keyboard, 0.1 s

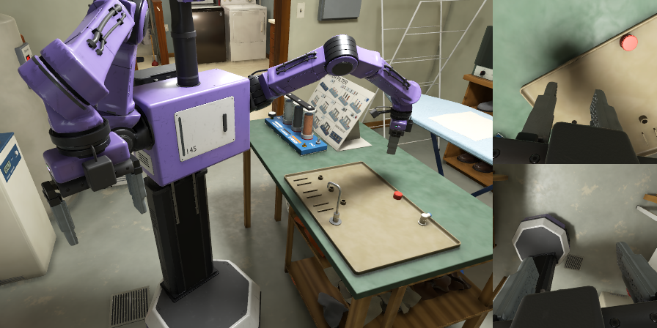R -213 320 379, 0 100 0, -75 0 -66, 94. L 538 577 1072, 0 100 1, -39 1 -92, 42. Base. Camera 736, 0 51 86, 100 1 0

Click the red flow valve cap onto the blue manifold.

L> d1 f14 s16 q6 x1
